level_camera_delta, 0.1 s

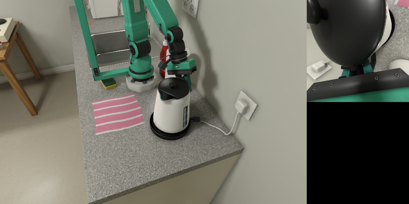R 136 497 592, 27 90 -34, -72 42 55, 24. Camera 660, 0 69 72, 100 0 0

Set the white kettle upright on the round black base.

R500499500499499500476
